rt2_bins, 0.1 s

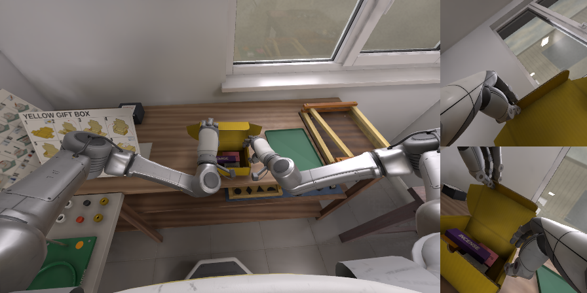R 570 -161 99, 44 20 -88, 88 12 46, 46, tips 14 22 134, 25 83 136, 6 83 136, -11 84 131. L 612 -17 221, 91 -7 -42, -41 3 -91, 0, tips 17 -43 134, 25 -56 135, 7 -56 134, -12 -56 132. Base. Camera 126 -7 703, 63 -5 -78, -8 -100 0

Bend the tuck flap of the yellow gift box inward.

0 128 128 128 128 128 128 106 128 127 128 128 128 128 128 128 128 128 128 128 134 127 124 127 118 128 255 128 128 128 128 128 128 128 128 128 128 128 128 128 128 128
